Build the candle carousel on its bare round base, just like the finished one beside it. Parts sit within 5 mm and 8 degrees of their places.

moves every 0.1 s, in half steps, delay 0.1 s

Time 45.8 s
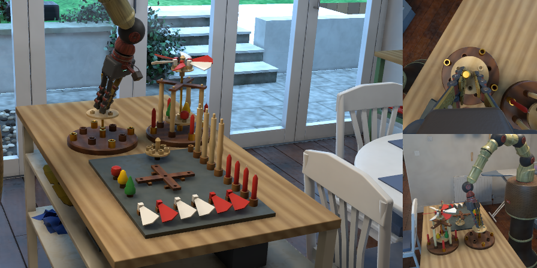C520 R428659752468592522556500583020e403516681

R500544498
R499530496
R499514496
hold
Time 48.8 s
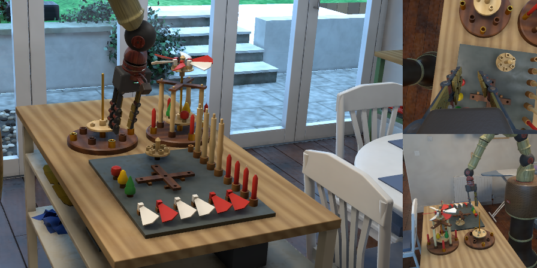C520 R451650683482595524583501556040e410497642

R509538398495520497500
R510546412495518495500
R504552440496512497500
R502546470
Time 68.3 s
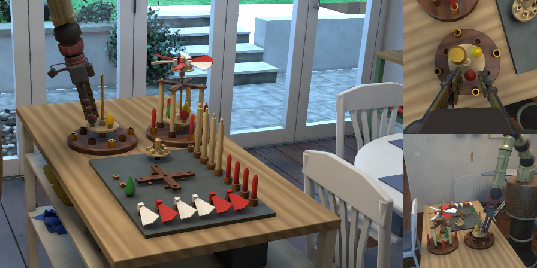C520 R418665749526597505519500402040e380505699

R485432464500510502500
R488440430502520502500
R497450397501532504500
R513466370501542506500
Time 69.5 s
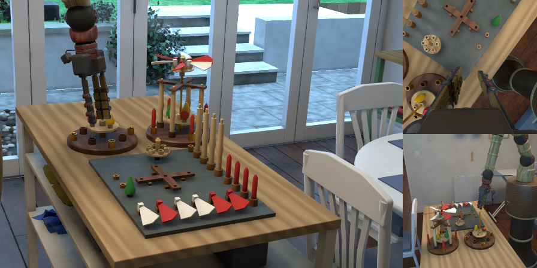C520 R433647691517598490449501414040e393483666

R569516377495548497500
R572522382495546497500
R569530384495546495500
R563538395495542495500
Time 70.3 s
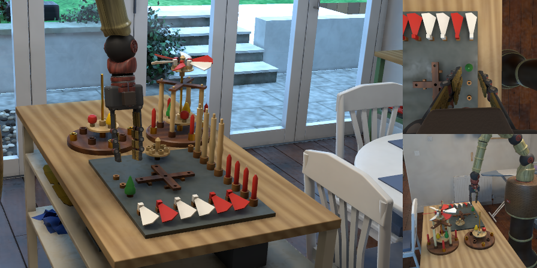C520 R459660649510597478410499456040e418494647

R500510498
hold
R496496499500500500500
hold
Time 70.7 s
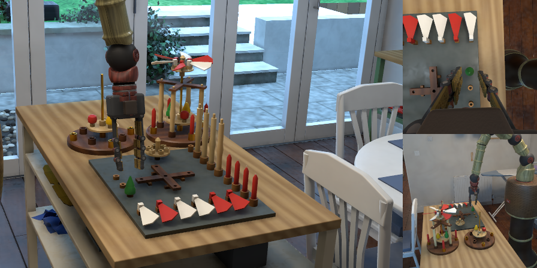C520 R460664647511597477409500458040e420498647

hold
hold
hold
hold
R498498500
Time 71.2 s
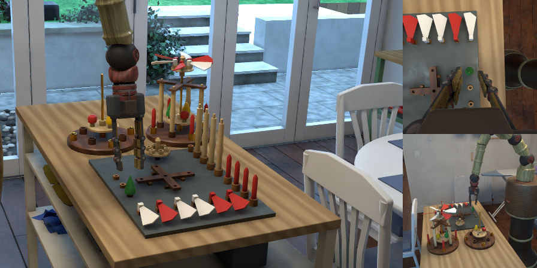C520 R460663647511597477409500458040e420498648

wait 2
R500514498
R501534496500500498500
R501556494
R500562498
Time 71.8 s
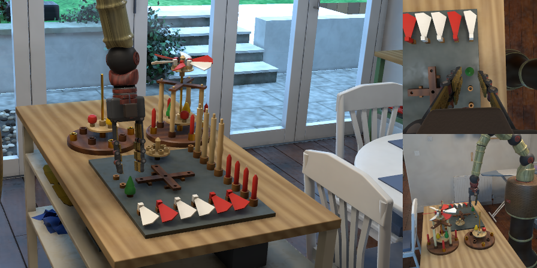C520 R460667647511597477409500458040e422501648

R498558500
R498544500500500498485
R498522498
R496508499
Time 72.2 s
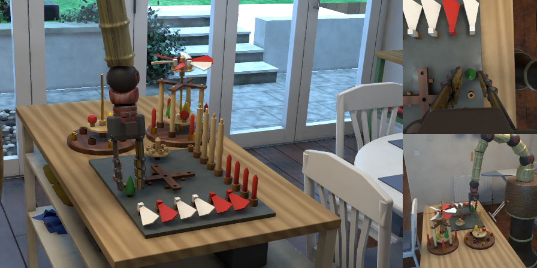C520 R460679647511597476409500458040e426511650

hold
hold
hold
hold
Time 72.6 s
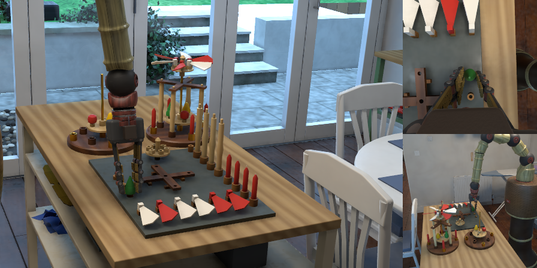C520 R460680647512597477409501458029e426513650

R498496498500500500495
R498492498
R498476500
R497456504
R492436521500498500500
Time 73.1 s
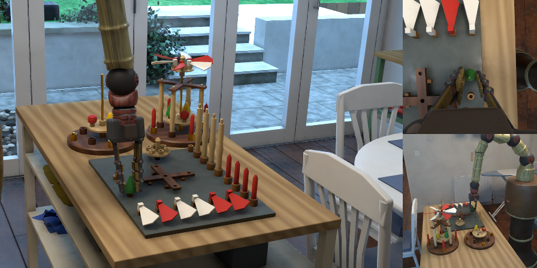C520 R460679647512597477409501458029e425511650

R486424540500496500500
R480414567500496500500
R473412588500494500500
R468414602500494502500
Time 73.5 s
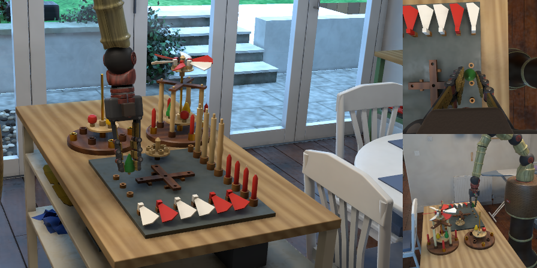C520 R458665655513597477410502456028e417499652

R467418608500492502500
R469422610502492502500
R468426612502492502500
R468428614502494502500
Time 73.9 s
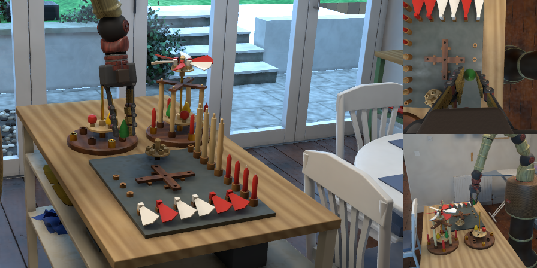C520 R451648676514596478413501451028e404488661

R468430616500494502500
R468434616500492500500
R467436618502492500500
R467440620502492500500
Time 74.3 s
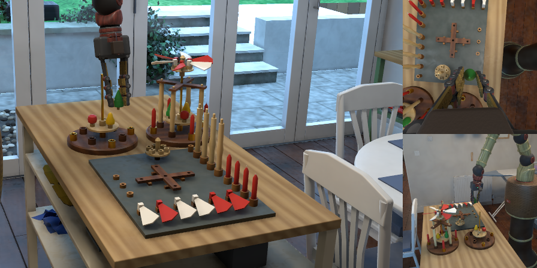C520 R444634700515596478415501447028e392483668

R468444622502492502500
R466452622500490502500
R466456624502490500500
R465466628502492500500
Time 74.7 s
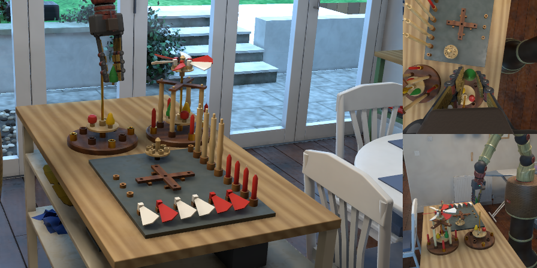C520 R437623725516596479418500442028e384483676

R465474628502492500500
R467498620500492500500
R470522606502492500500
R478558575502494500500
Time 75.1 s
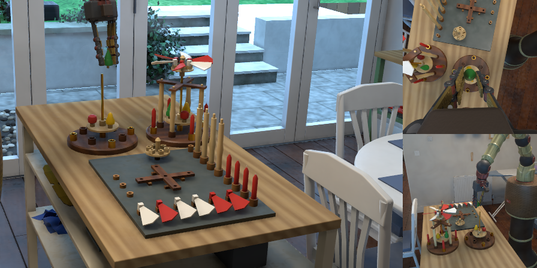C520 R430619751517596479422500437028e380491687

R487584544
R495612515
R500624502
R499622494
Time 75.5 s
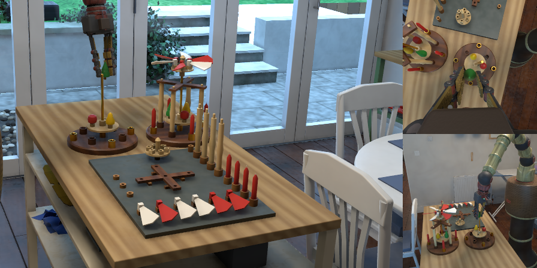C520 R426635763517596480424500435028e380505698

R500610492
R501584494
R501562494
R501530496
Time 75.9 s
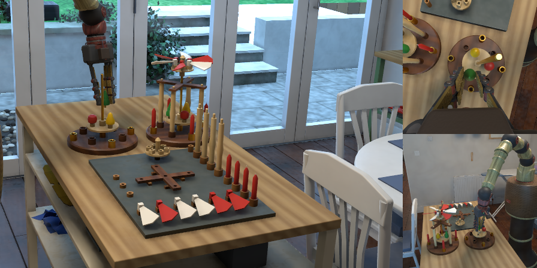C520 R426658763517596480424500435028e383519705

hold
hold
hold
hold
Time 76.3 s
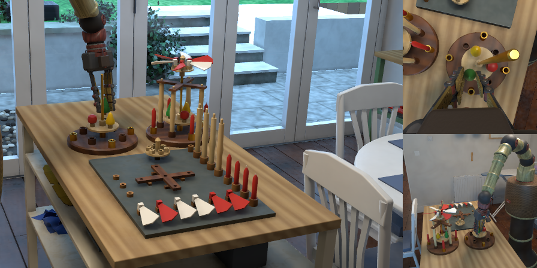C520 R426662763517597481424501435028e384521705

hold
hold
R501496496
Re504506509
hold
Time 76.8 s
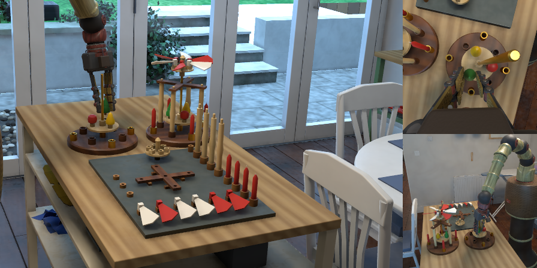C520 R426662763517597481424501435028e384522705

R499496496
hold
hold
R499502494
R498508491
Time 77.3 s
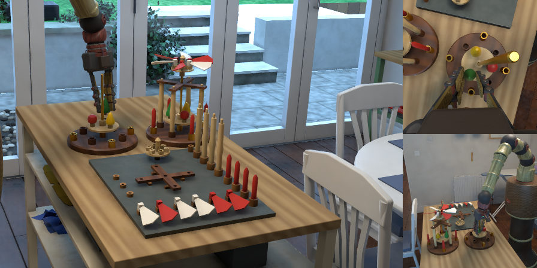C520 R426662762517597481424501435028e384521706

R498512491
R499510496
R500510498
R500510498
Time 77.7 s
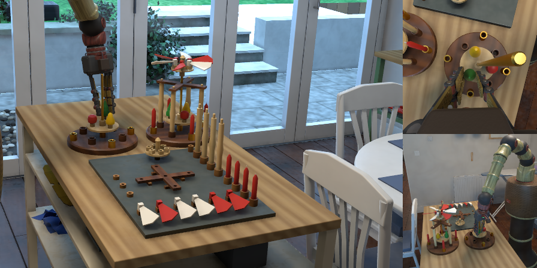C520 R426664762517597481424501435028e384523706

R499510496
R499506496
hold
R500498498
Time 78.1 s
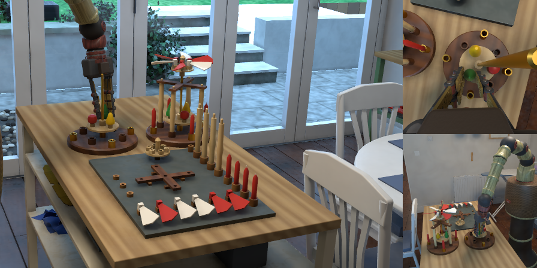C520 R426667762517597481424500435028e385524707

hold
hold
hold
hold
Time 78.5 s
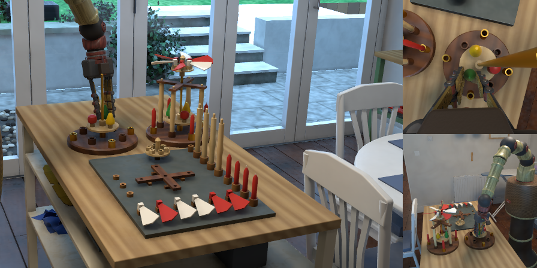C520 R426667762517597481424501435028e385525707

hold
hold
R498496498500500500511
R498498498
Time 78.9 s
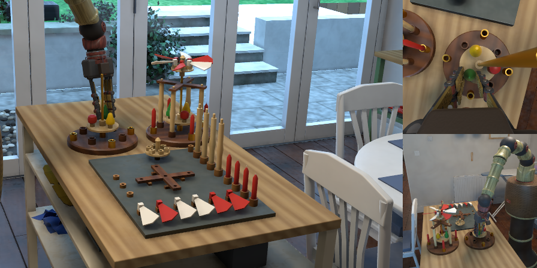C520 R426667762517597481424501435028e385525707

hold
hold
hold
R499492496
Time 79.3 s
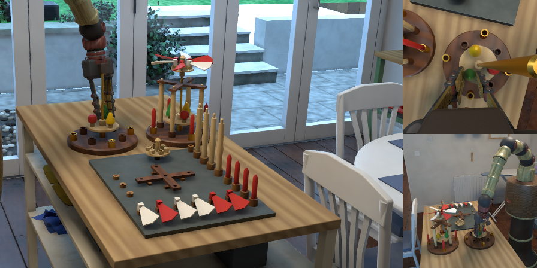C520 R426668762517597480424500435030e385525707

R499470496
R500444498
R500424498
R499418496
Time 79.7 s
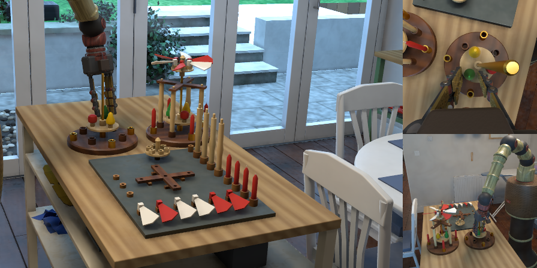C520 R426663762517597481424501435040e384521706

R499410496500500500500
R500400498
R500386498
R503376495
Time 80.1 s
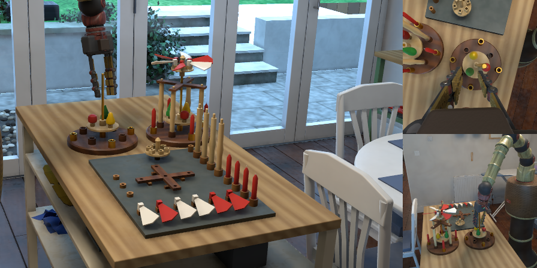C520 R426645762517597481424501435040e382509701

R518384481500502500500
R538402463502506500487
R566428438504510503500
R586446420505514503500
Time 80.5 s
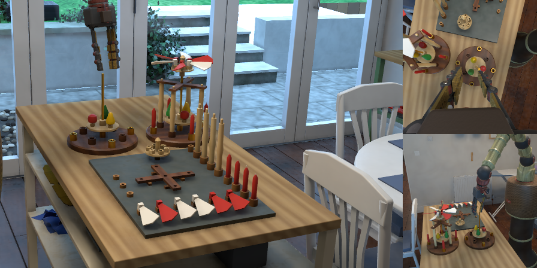C520 R430623759517597482423502436040e381496692

R601462407507516504500
R604474405508516502500
R602484405508516502500
R600492404508516502500
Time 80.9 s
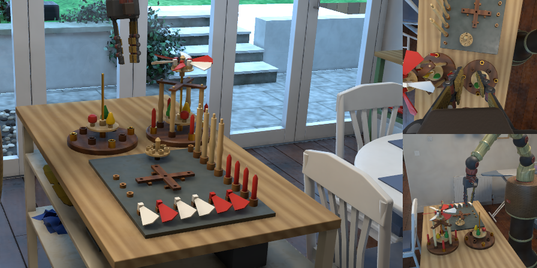C520 R449615742513598485417503445029e390489679

R604498405508516502500
R604504403506516501500
R604510405506516501500
R604514405507516504500
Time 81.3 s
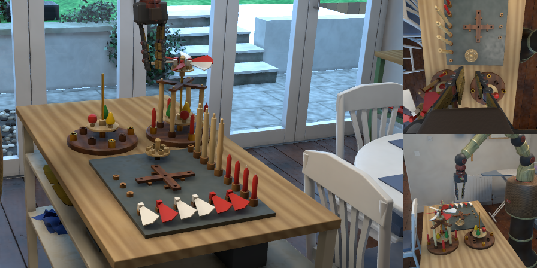C520 R471615723509599489411504455027e401488669

R602520405507516504500
R602524405506514501500
R599532406506514501500
R598538410506516501500
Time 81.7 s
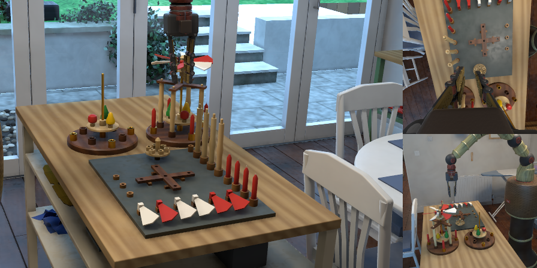C520 R492620705505600493406503465027e414494659

R596546412505516503500
R594556413505514503500
R587570418506512501500
R577582426506512501500
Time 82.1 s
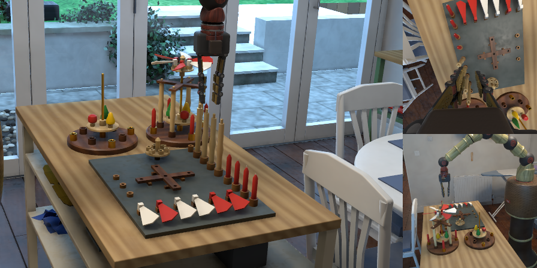C520 R513629687501600497403501475027e429506651

R557590444504510501500
R538592465502506500500
R515580485500504498500
R503560496
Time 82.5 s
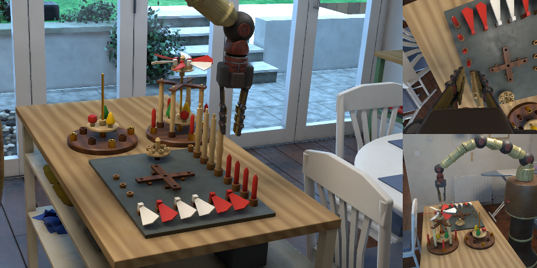C520 R526648675499600500402499482027e441525645

R495528503
R493508503
hold
hold
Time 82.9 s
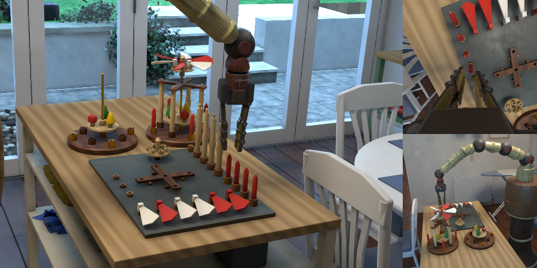C520 R527656675500600500401500483027e442530645

hold
hold
hold
R495496503
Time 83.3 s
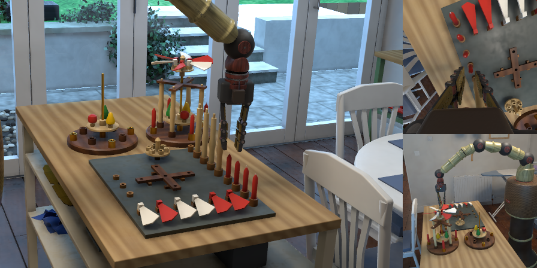C520 R527656675500600500401500483027e442530645

R493494503
hold
R496496501
hold
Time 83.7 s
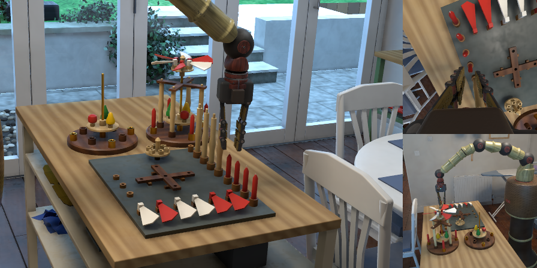C520 R527656675500600500401500483027e442530645

hold
R496512501
R494530501
R492550500
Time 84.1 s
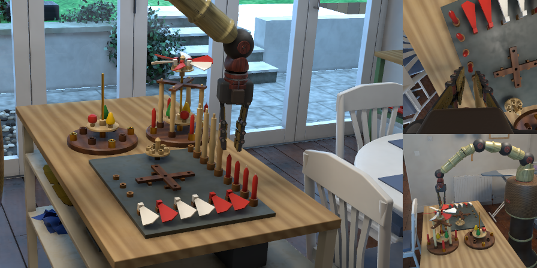C520 R527657676500600500401500483027e442531645

R496554499
R496550499
R496538499500498498481
R498518502
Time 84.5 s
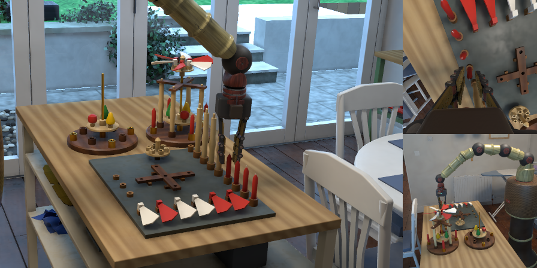C520 R526668675499600500401499483027e444539646

R496506501
hold
hold
R496496499
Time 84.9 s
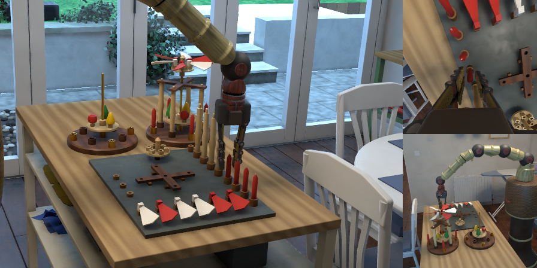C520 R526671676500600500402500482025e445540646

hold
hold
R496492499
R496474499
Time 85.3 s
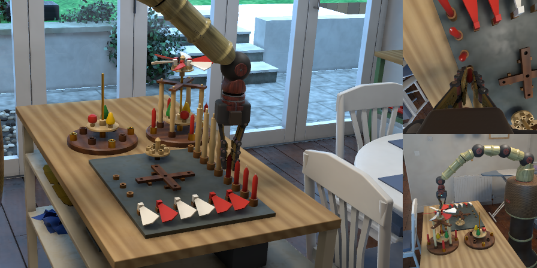C520 R526671676500600500402500482012e445540646

R494454499
R479442494
R454446486500496500500
R423452486500490500500
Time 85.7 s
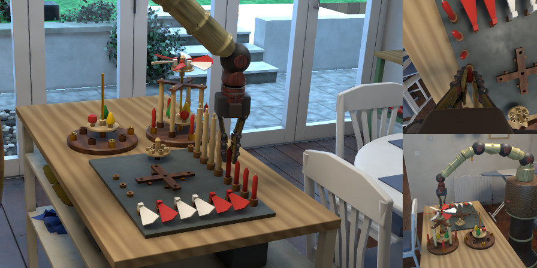C520 R525665675501600500402501482012e443534646

R402454492498486502500
R389460505498482502500
R385464521500478502500
R388470536500474502500
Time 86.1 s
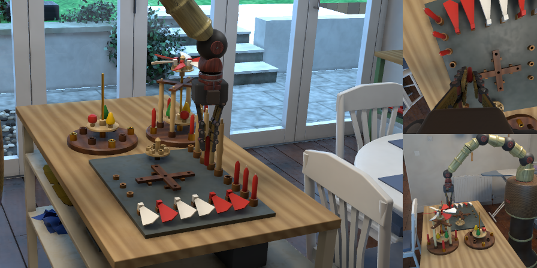C520 R508656673501600500404501473012e434514645

R394474547500472502500
R399478561500472502500
R404480570500472502500
R410482579500470502500
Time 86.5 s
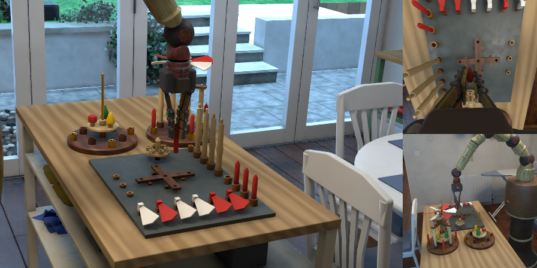C520 R486651681501600500410501456012e423502650

R417486585500470502500
R426488591500470502500
R431492594502470502500
R438492599502470500500
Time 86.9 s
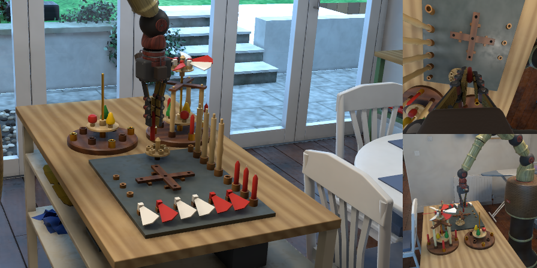C520 R469649698501600499421500438012e413498660

R444494603502470500500
R450498604502470500500
R455502605502470500500
R461504606502472500500
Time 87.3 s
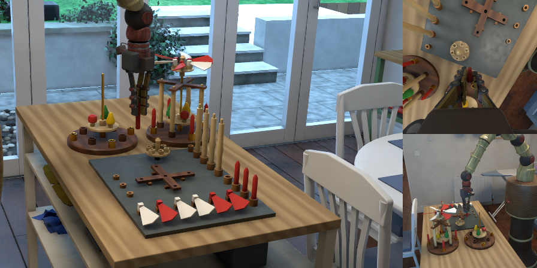C520 R456648719501600499436500423012e406499672

R467506610502472500500
R471512610502474500500
R479516610502474500500
R488522606502476500500
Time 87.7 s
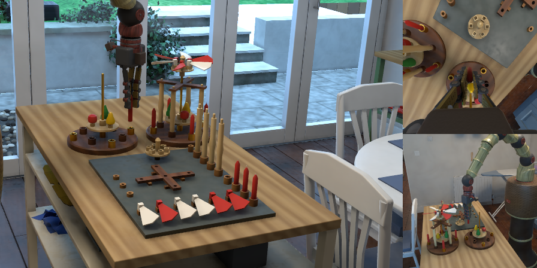C520 R449650742501600499452500412012e401506684

R496530595502480500500
R502538568502488500500
R504538538502494498500
R504522511502498498500
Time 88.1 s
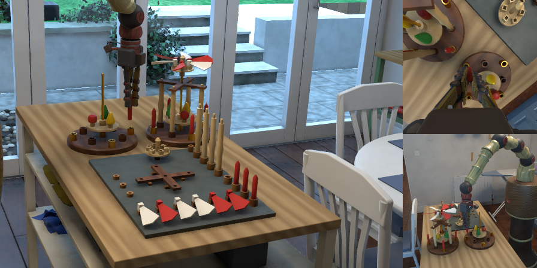C520 R447657761500600499465499406012e400520694

R502504498
R501494496502500500500
hold
R500498498
